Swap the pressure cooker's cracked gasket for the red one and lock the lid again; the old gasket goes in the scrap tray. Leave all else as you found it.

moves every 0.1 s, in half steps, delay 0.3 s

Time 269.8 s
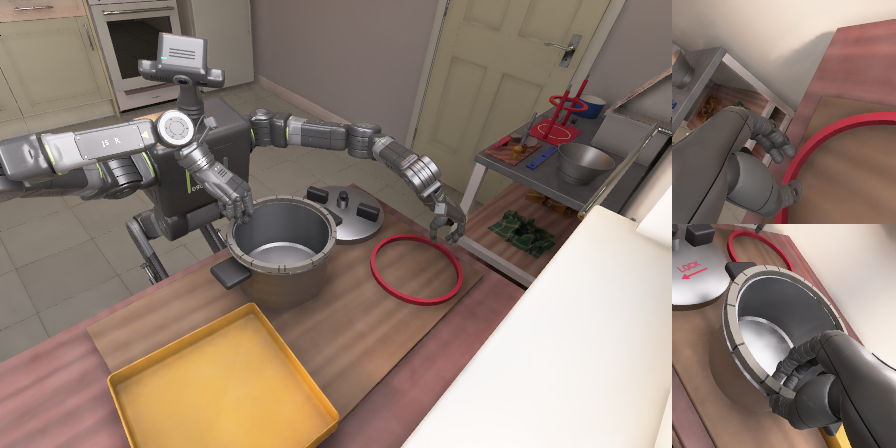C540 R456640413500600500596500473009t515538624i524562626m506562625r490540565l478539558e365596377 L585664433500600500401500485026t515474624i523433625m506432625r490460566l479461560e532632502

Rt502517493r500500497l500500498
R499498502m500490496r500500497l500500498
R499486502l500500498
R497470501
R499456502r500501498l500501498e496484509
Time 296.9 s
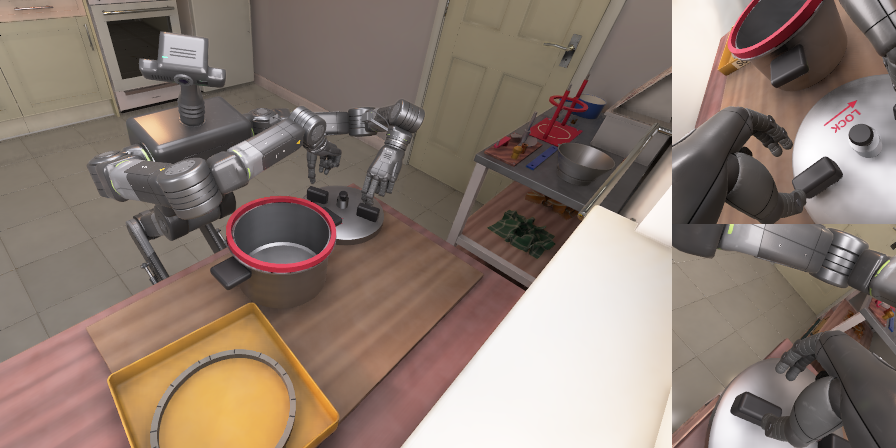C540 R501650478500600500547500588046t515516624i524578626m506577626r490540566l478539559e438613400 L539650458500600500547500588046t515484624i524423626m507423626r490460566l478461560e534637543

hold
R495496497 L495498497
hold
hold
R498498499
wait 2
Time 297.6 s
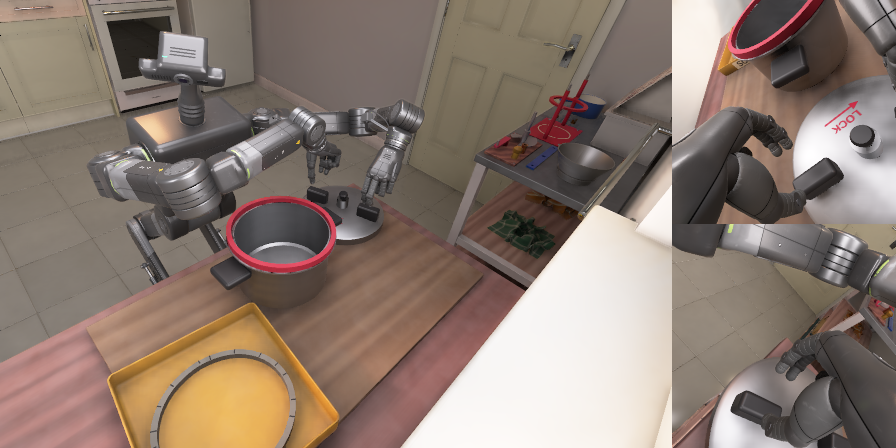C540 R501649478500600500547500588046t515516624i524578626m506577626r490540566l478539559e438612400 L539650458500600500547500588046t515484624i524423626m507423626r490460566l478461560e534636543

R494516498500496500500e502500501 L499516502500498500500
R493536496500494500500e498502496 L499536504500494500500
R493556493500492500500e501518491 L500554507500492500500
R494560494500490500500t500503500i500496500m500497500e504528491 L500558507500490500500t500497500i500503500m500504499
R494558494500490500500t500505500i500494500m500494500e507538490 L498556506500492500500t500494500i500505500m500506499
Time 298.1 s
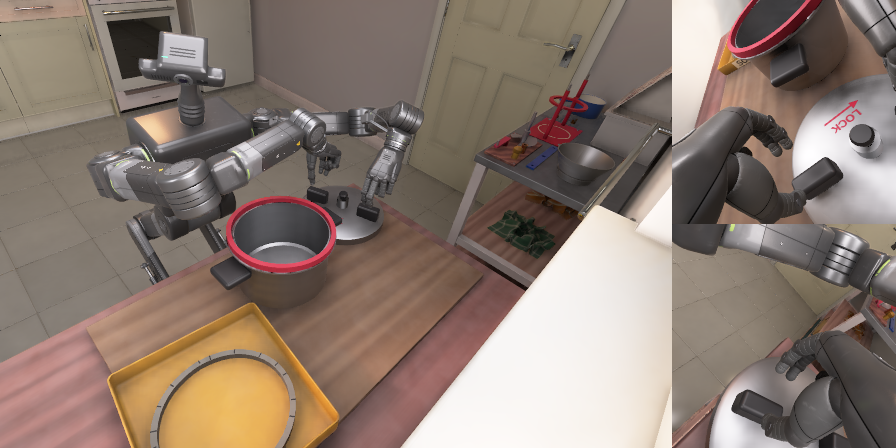C540 R501651478500600500546500589046t515516624i524578626m506577626r490540566l478539559e438612400 L539652458500600500546500589046t515484624i524423626m507423626r490460566l478461560e533637543

R493546496500492500500t500505500i500494500e508530496 L498544503500492500500i500505500
R493528496t500505500i500494500m500494500 L498526503t500496500i500506500m500505500
R497510498t500504500i500494500m500494500 Lt500496500i500506500m500504500
Rt500504500i500494500m500494500 L497498501i500506500m500504500
Rt500504500i500494500m500494500 Lt500496500i500506500m500504500
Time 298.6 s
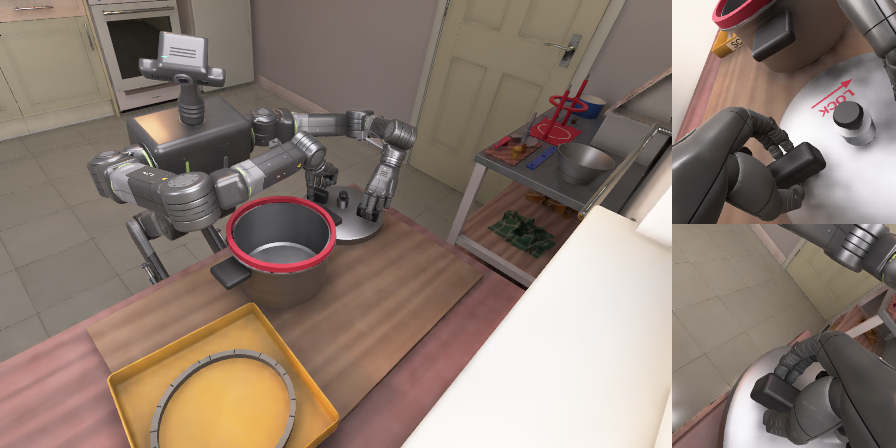C540 R500665476500600500540500592036t515521625i524571626m506572626r490540566l478539559e438618397 L539665459499600500540500592035t515478624i524428626m507428625r490460566l478461560e532641549

Rt500505500i500499500m500499500 L497498501t500496500i500501500m500504500
Rt500505500i500500499m500500499 Lt500496500m500499500
Rt500502500 Lt500496500
Rt501515495i499488497m499489496r500500499l501501499 Lt499500500i500503500m500501500
Rt503530488i497479494m499481493r500500497l501501498 Lt501485495i499511497m499509497r500500498l501499499
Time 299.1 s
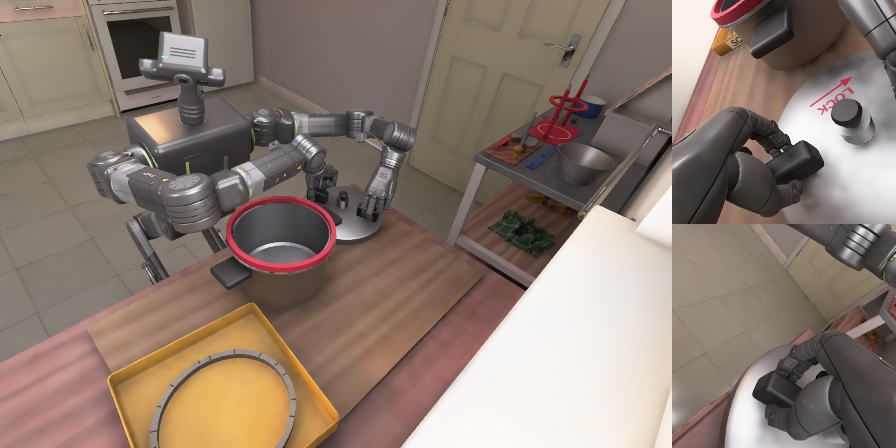C540 R500665476500600500540500592025t515527625i524566626m506567626r490540566l478539559e438619397 L539665459499600500540501592025t515473624i524433626m507433625r490460566l478461560e532642550

R497494501t505541479i496474490m499476489l501501497 L497494501t503469488i497519494m499517494r500500497l501500497
R498478503r500500497 L499480504t505460479i496524490m499522490l501500497
R502456508t505541479r500500497l500500498 L502458508t505460480m499520491r500500497l501500497
R505428522i498477491r500500497l500500498e507462529 L506428520i497524491m498520491r500500497
R505408532r500500497l500500498e505436544 L505406529r500500497l500500498e500486500
R495392533e492416545 L496390531t505460479r500500497l500500498e502464489
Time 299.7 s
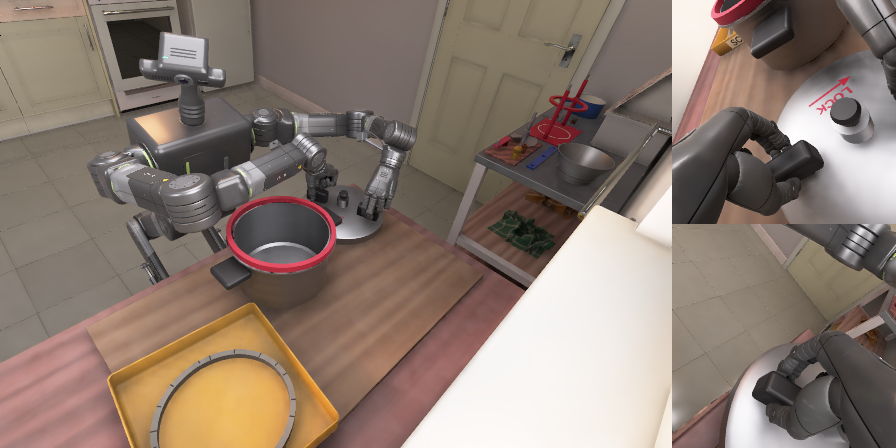C540 R500664476500600500540500592020t516529624i523564625m510564625r490540563l479540556e438619397 L540664460499600500540500592020t515470624i523435625m507435625r490460563l479461557e532642550

R480384527r500501497l500501498e479412539 L483384522e503458485
R467382517 L471382512r500499497l500499498
R460386507 L463386502
R454394489501502498500i494479491r500501498l500501498 L455392480501502498500
R450408467500504500500 L450406455500506500500r500499499l500499499
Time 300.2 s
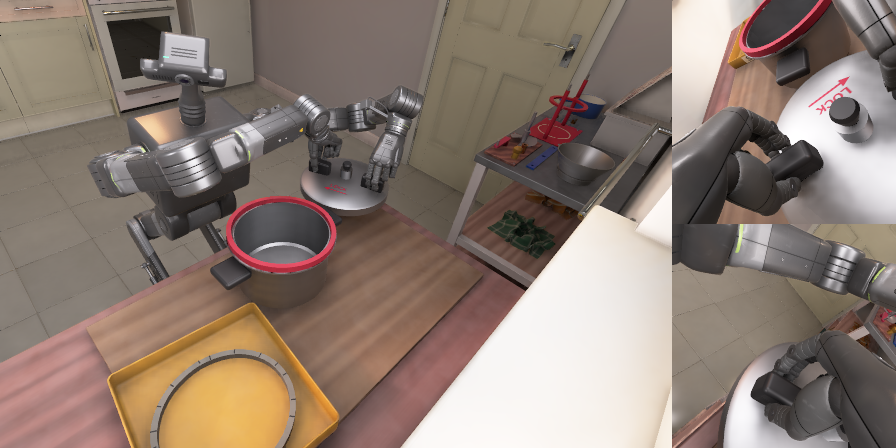C540 R500641482500600500540500592020t517528624i527563625m511563625r490540558l478540553e437604405 L539641466499600500540501592020t515470624i523435626m505435625r490460559l479461554e532635549

R446436440500508500500 L443436422500510500500
R446464419502512501500t505543478r500502499e441492440 L443464398500512500500e503464408
R449486407500514500500e434500433 L443486383501514498500r499499499l500499499
R451494403500514500500e431506433 L445494380500514500500
R453498404500514500500e430514435 L444496382498514499500
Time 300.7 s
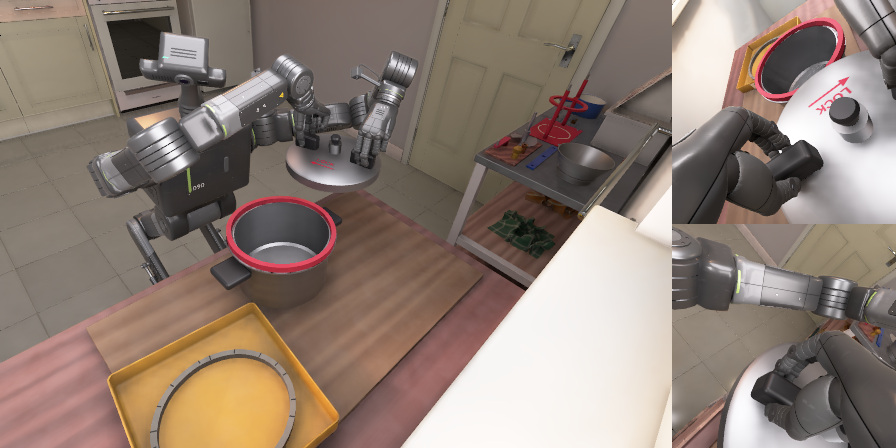C540 R490621475501600500544500590020t517528624i526563625m511563625r490542556l478542551e428594402 L528621457499600500544500590020t515470624i523435626m505435625r490459557l478459552e534625535

R453498404500514500500e431516441 L444498382498514499500
R453498404499514502500e431520445 L444498382498514499500
R454498403499514502500e428520450 L444498382498514499500
R454500403501514503500e427522454 L444498382498514499500
R455498404502514501500e428522460 L444498382498514499500
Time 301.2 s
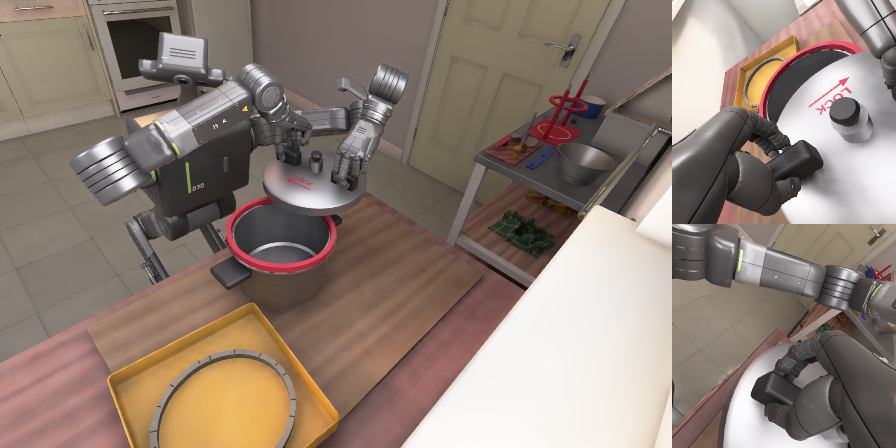C540 R480621452501600500555500584020t517528624i526563625m511563625r490543556l478542551e412596386 L516621429499600501555499584020t515470624i523435626m505435625r490458556l478458551e532619511

R457498409500512500500e432524465 L446498388498514499500
R458498415500512500500e439526469 L450498398498512499500
R466500435499510502500e452520478 L460498419498510499500t504460480r500499499
R476498456499506502500t506543478i495479492e468514486 L472496444
R487498480e484506495 L489496473497502501500
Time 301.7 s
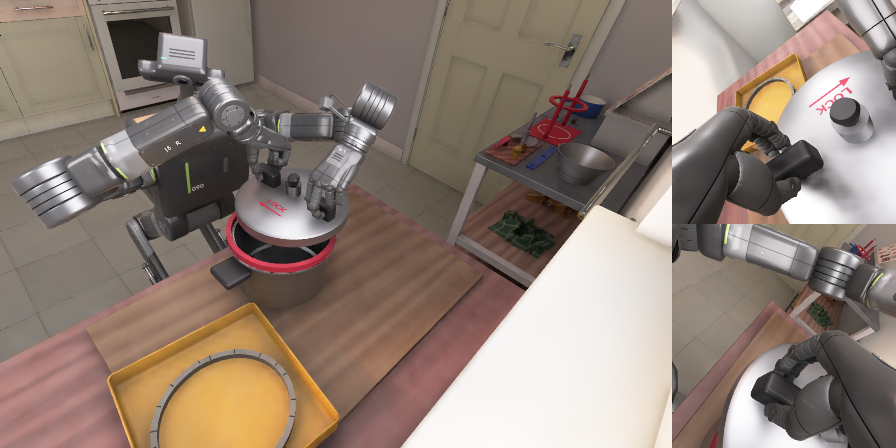C540 R471621429501600500564499576020t517528624i526563625m511563625r490543556l478542551e395601376 L503621401500600501565499576020t515470624i523435626m505435625r490458556l478458551e520614485

hold
R498498506500500500500 L503496502
hold
R497496505
R497500505 L501500503498500499500
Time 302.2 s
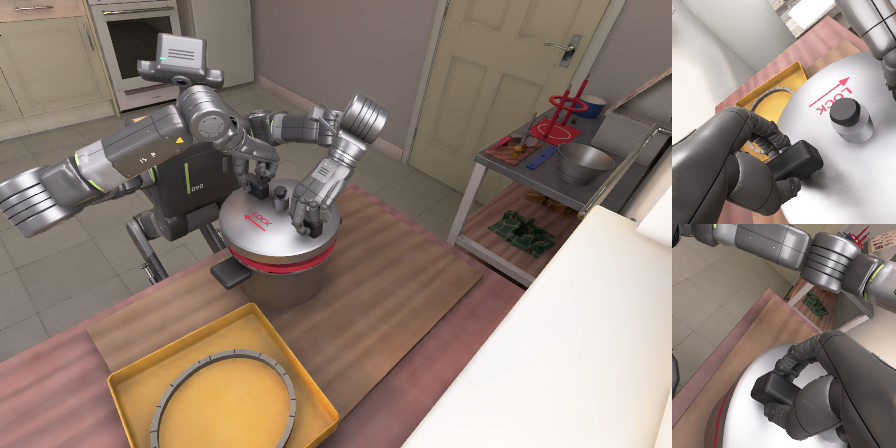C540 R467621420500600500568500574020t517528624i526563625m511563625r490543556l478542551e388603373 L498621391499600501568500573020t515470624i523435626m505435625r490457556l478458551e510611473

R500508507499500502500 L502508504
R502518508 L505516503497502501500
R501522510497502501500t506543477 L505518503
R499522509 L502520504497502501500
R497520508 L502518504
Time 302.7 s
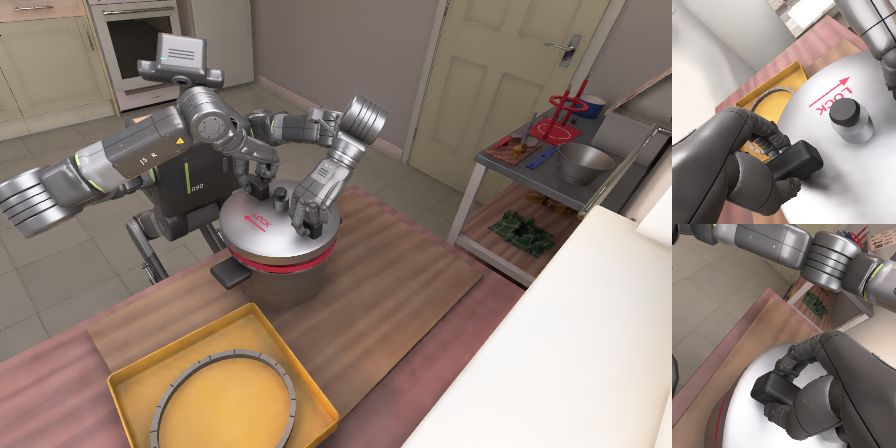C540 R467622420500600499568500573020t518528624i526563625m511563625r490543556l478542551e387604373 L498622391500600500568500573020t515470624i523435626m505435625r490457556l478458551e511612473

R498520506 L502518504
R498520506 L503518502
R497520505 L503518502
R497520505 L503518502
R497514505 L502514504
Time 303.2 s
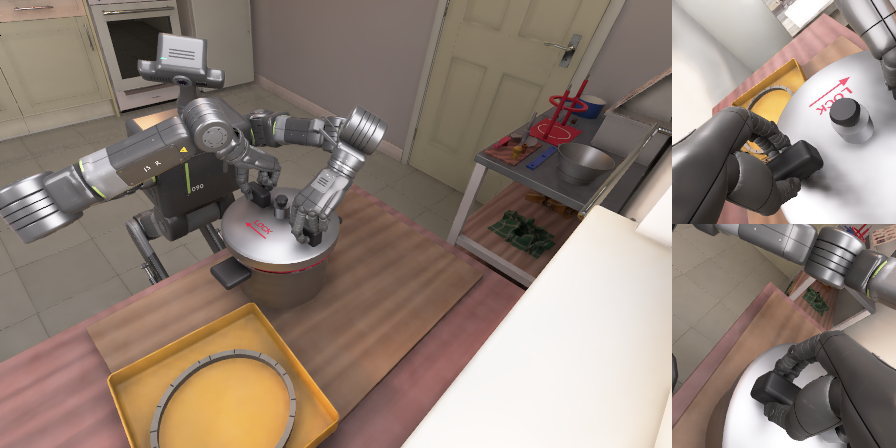C540 R468628420500600498569501572020t518528624i526563626m511563625r490543556l478542551e387606372 L498628391499600499569501572020t515470624i523435626m505435625r490457556l478458551e514616474

R498508506 Lt503460480i497524490m501521490
hold
hold
Lm497519491
Rt507543477m494478489 L499502504t501468487i498518494m497514494
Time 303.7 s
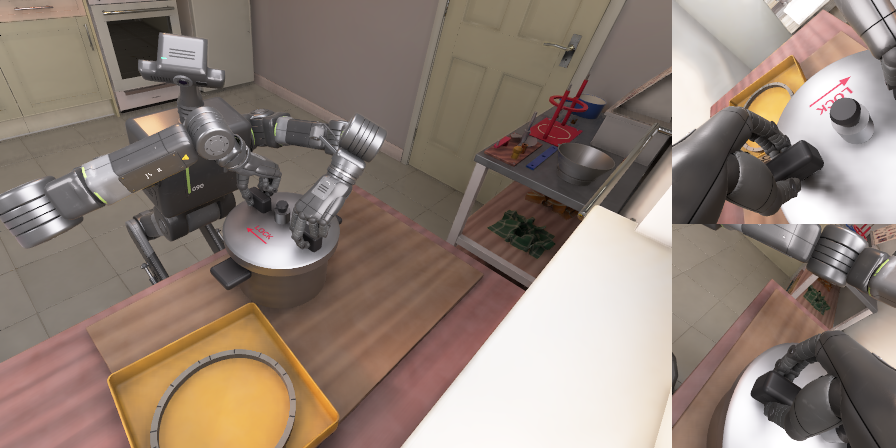C540 R468631421501600498569501572020t518528624i526563626m511564625r490543556l478542551e387608371 L498631391499600499569501572020t515470624i523435626m508435625r490457556l478458551e515618475

R495502504 Lt500489497i499506498m499505498
R496502502499500502500m497479490 L501502503t500501500i500499500m501500500
R499502502i495478491m503482492 Lt500501500i499499500m501499500
Lt500502500i500499500m501499500
Lt500502500i500498500m501498500
Rt508542478i496477491m500480491 Lt500506500i500495500m500495500r500501501l500501501
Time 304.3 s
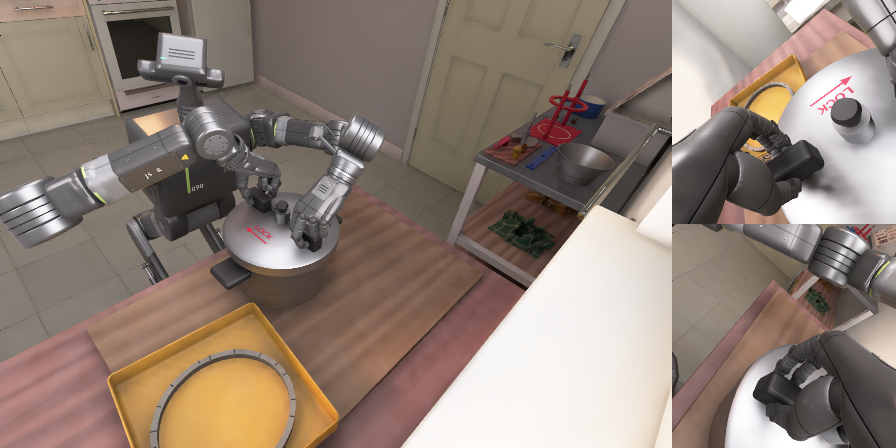C540 R467631421501600499568501573020t516529624i525564626m501564625r490543556l478542551e387608371 L499631391499600499569501573022t515471624i524434626m508434625r490457556l478458551e515619475

Lt500511500i500490500m499489500r500501502l500500503
Lm498491500r500501505l500501504
Lm498495500r500501504l501503504
Lt500502500r500501506l501502505
Lr500501505l500500503
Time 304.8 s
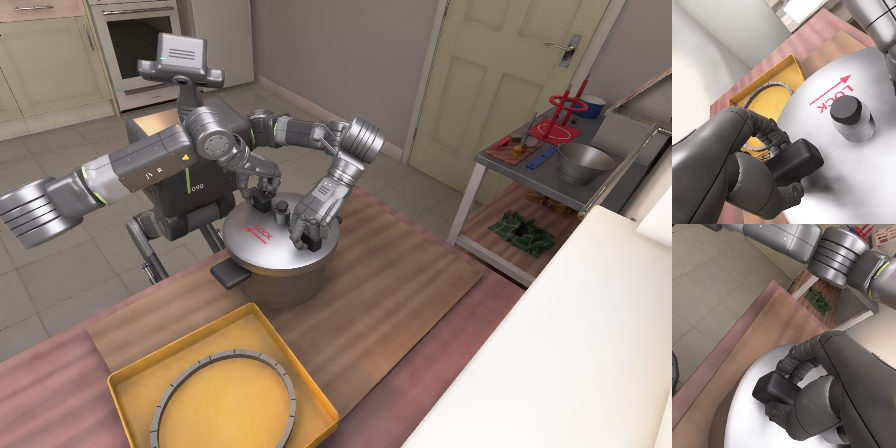C540 R467631421500600499568501573020t516529624i524564626m504564625r490543556l478542551e387608371 L499632391499600499569501572036t515478624i524428626m509427625r490458557l478459552e516619475

Lr500501504l500500503
Lr500500502
Rt507542478 Lr500500501l501500501
L498496503r500500501l501500501
L498492503
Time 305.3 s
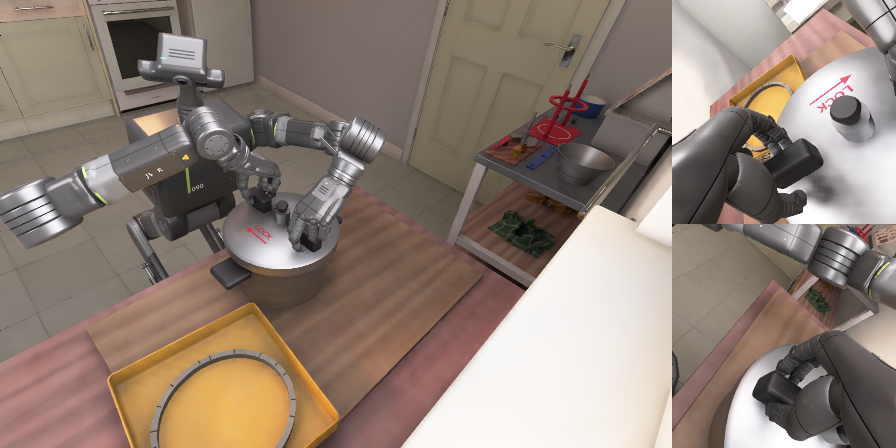C540 R467631421500600499568501573020t516529624i524564626m504564625r490543556l478542551e387608371 L499631391499600499569501572047t515484624i524422626m507422625r490460565l478461559e516619475

L499474502
L499454504499498502500
L503428514499492502500
L509420530499482504500e495454518
L513436547500472507500e523468546
L518462560501464510500t500502500i500498500m499497500
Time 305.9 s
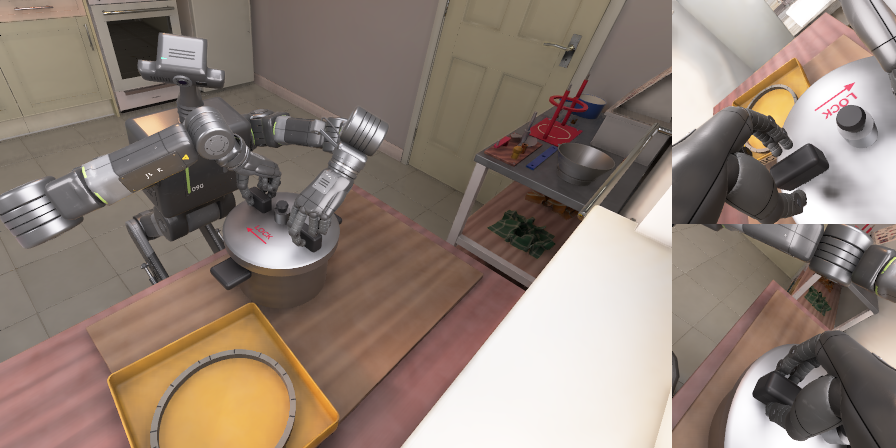C540 R467631421500600499568501573020t516529624i524564626m504564625r490543556l478542551e387608371 L499626391499600499568502573047t515484624i524422626m507422625r490460566l479461560e514616474

L521484566500460512500t500508500i500492500m499492500
Rt506542478i496476490 L521494566500460512500t500513500i500487500m500487500
L521498566501460513500t500516500i500484499m500485500
L521498566501460513500
L521498566501458513500
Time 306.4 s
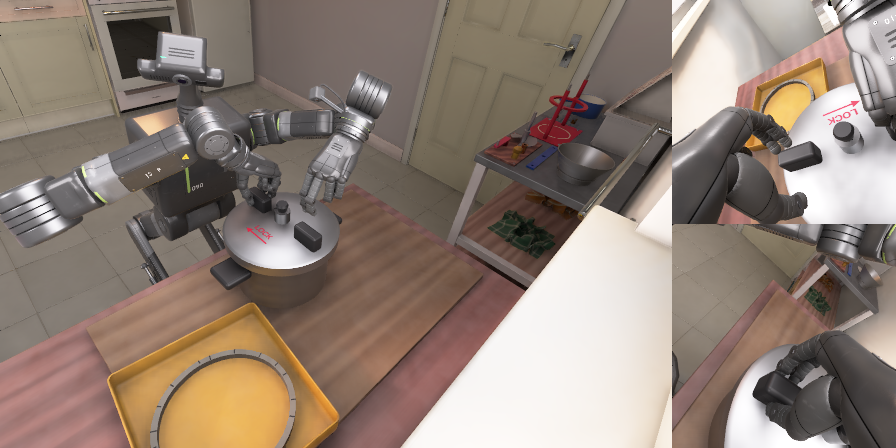C540 R467631421500600499569501573020t516529624i524564626m504564625r490543556l478542551e387607371 L502615403492600498547506588057t515489624i524417626m506417625r490460566l479461560e520611486

L521498566500458512500i500499500
L519498565500460512500e521504581
L519500565501460513500
L517504561502460511500
L518508557502458511500
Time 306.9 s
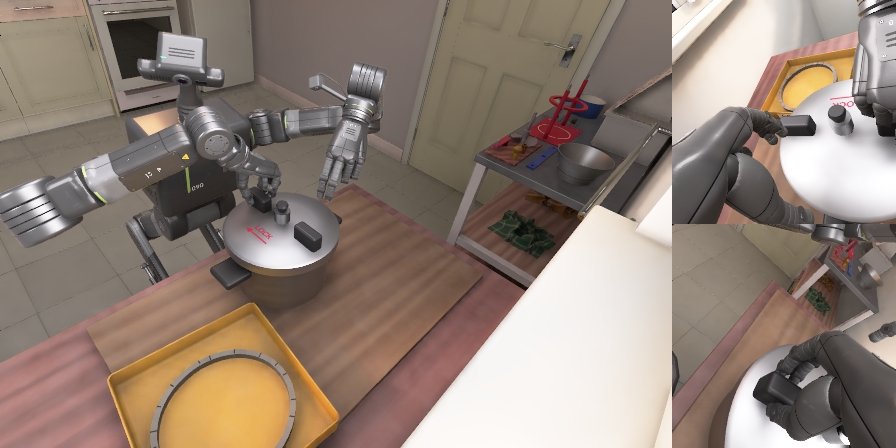C540 R467631421500600499569501573020t515529624i524564626m504564625r490543556l478542551e387607371 L507615419484598493513509599083t515503624i524404625m506404625r490460566l479461560e529615506

L514516548501460510500
L510522540500460512500
L506534530500460512500
Rt505542478 L505544522501460513500
L503554514502460511500
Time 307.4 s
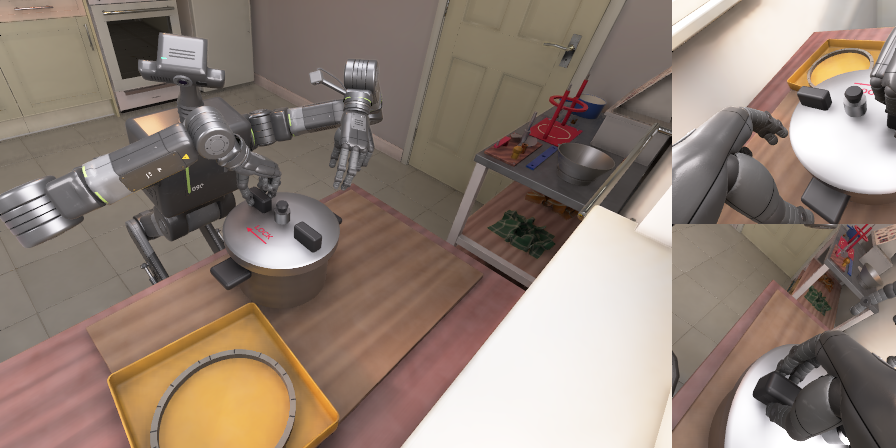C540 R467631421500600498569501573020t516529624i524564626m504564625r490543556l478542551e387608371 L511618432478597487479508597083t515503624i524404625m506404625r490460566l479461560e532617524

L500560507502460511500e500510529
L498566503500458512500
L496570502500460512500
L492578497501464510500
L487580491502472508500t500497500i500504500m500503500
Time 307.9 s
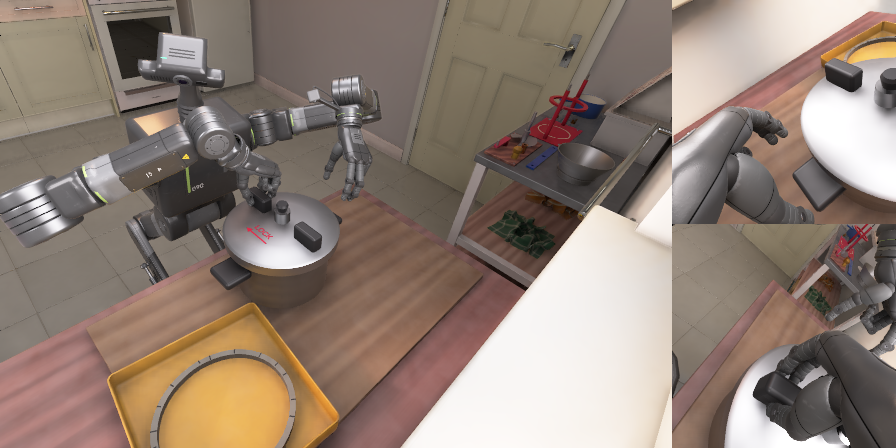C540 R467631421500600498569501573020t515529624i524564626m504564625r490543556l478542551e387608371 L512630436474594479447504585083t515503624i524404625m506404625r490460566l479461560e533621534

L484568487t500494500i500506500m500505500
L484552487499494502500i500506500m500505500
L490528493t500495500i500506500m500505500
Lt500495500i500506500m500505500
L497498501t500495500i500506500m500505500
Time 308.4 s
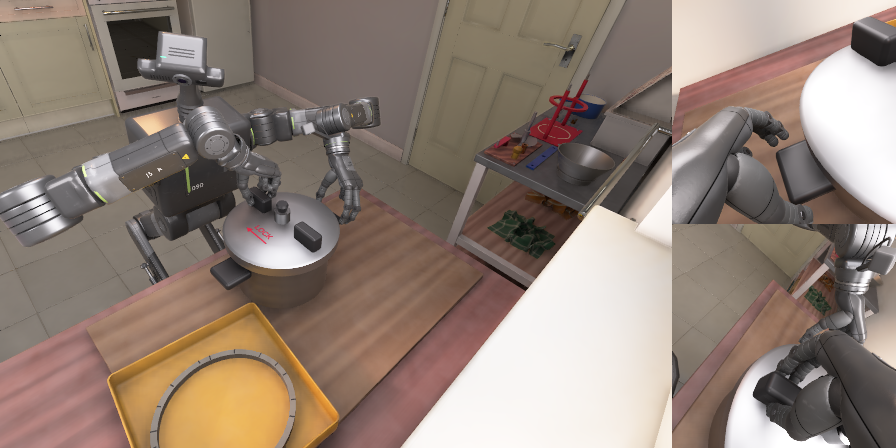C540 R467631421500600499569501573020t515529624i524564626m503564625r490543556l478542551e387608371 L510647434473593473429500571075t515498624i524409625m506408625r490460566l479461560e534625535

Lt500495500i500501500m500505500
Lt500499500i500501500m500501500
Rt504542478m502480491 Lt501483499i499509500m500508499r500500498l500500499
R502502504500508500500 Lt502465495i498519499m500516497r500500497l500500497
R507502507500516500500 Lt504453488i498525497m500523494l501500497
R515502514499526502500m498482492e498476511 Lr500500497
